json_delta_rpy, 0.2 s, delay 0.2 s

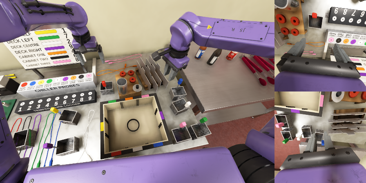R 447 -190 226, -1 0 -100, 92 39 -1, 26. L 591 180 217, 0 0 -100, 0 100 0, 94. Base. Head -6 57. Camera 119 -7 621, 54 -5 -84, -10 -100 0

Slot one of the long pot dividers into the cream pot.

{"right": {"position": {"x": 17.2, "y": -1.1, "z": -6.6}, "rotation": {"roll": 0.0, "pitch": 0.0, "yaw": -8.6}}}
